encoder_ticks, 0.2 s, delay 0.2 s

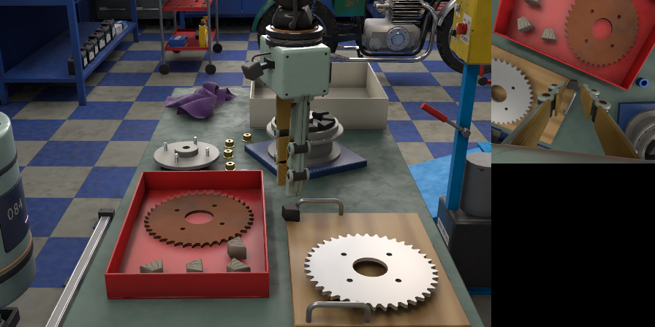R joints 7 35 120 0 26 -24, 672 -79 93, 0 0 -100, -30 95 0, 38. Torso joints 158. Camera 635 -1069 561, -4 91 -41, 100 4 -1
2128,2441,3412,2047,2341,1769,38,158

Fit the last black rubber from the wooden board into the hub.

2128,2472,3421,2050,2300,1767,48,158
